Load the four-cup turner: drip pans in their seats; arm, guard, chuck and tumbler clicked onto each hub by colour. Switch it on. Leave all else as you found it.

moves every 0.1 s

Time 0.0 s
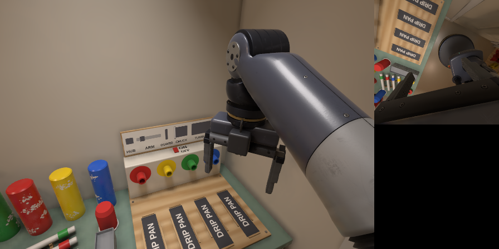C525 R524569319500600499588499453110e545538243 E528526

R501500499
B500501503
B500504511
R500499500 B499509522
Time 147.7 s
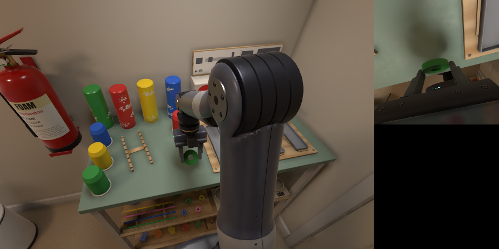C544 R506646349504598479598501522057e520537298 E488544

R560491526518500503500
R559491526518500503500
R559490526519500504500
R559490526519500504500
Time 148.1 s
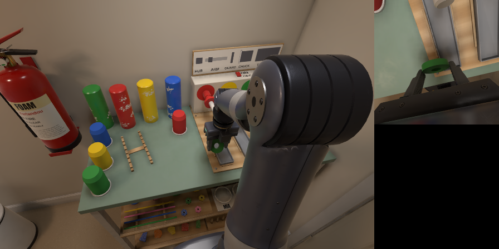C544 R531642360497600507598501522057e530533289 E488544

R559490526519500503500
R557490525518500503500
R556489525518500503500
R553489524517500503500
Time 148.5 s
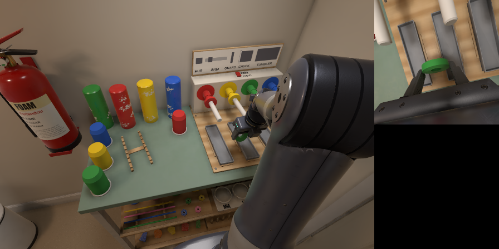C544 R555638371492594532598501522057e537533286 E488544

R550490523516500503500
R549490523516501503500
R549490523516501503500
R545490522515500502500
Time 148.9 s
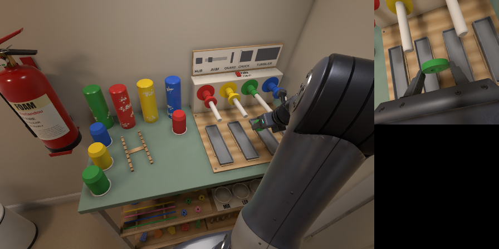C544 R576633381488584553598501522057e545535290 E488544

R539492520513500502500
R532493519511500502500
R523494517509500502500
R514496514506500501500
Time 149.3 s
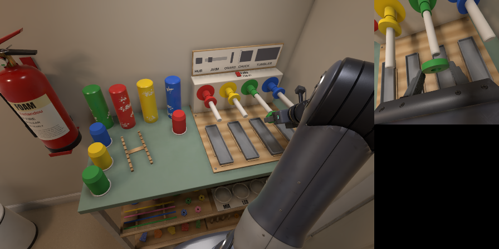C544 R588631389485574565598500522057e554539295 E488544

R507498509503500500500
R501499505
R499499501
hold
hold
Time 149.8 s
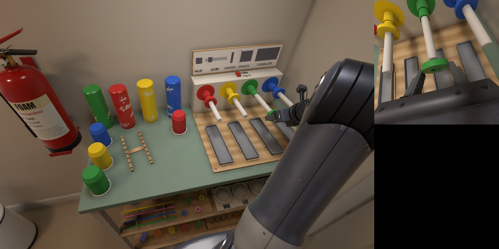C544 R589631391485573566598500522057e555540297 E488544

hold
hold
R499500500
R498500500
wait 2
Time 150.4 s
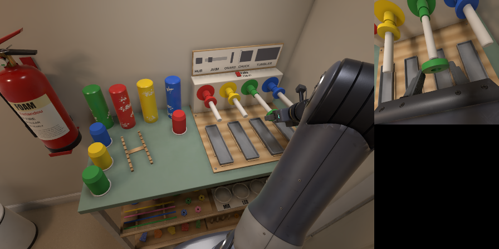C544 R589631391485573566598500522057e555540297 E488544

hold
R500500500501500500500
R499500502
R499500504
R499499505
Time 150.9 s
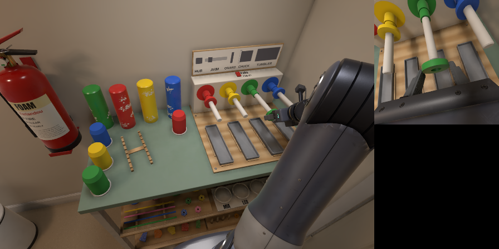C544 R589631392485573567598500522057e555540297 E488544

R499499504
R498499504
R498499507
R498499509
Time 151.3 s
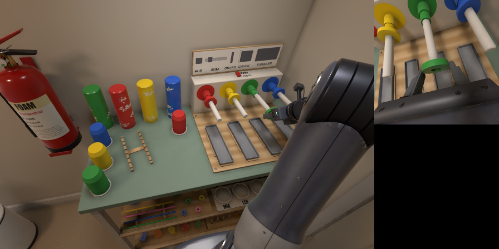C544 R588631394485573567598500522057e555540299 E488544

R497500512
R496499514
R495499519
R494499526
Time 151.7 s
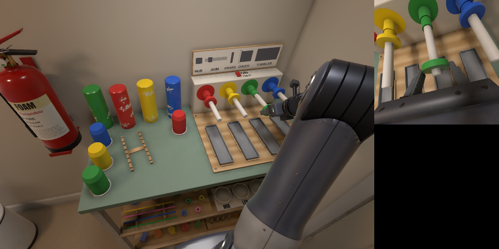C544 R587631400485573567598500522057e556542302 E488544

R493499531
R492499533501500501500
R493499533
R493499531
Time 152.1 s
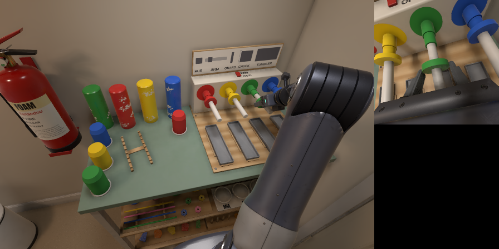C544 R584631415484573567598500522057e556547311 E488544

R493499527
R495499521
R496499515
R497499511
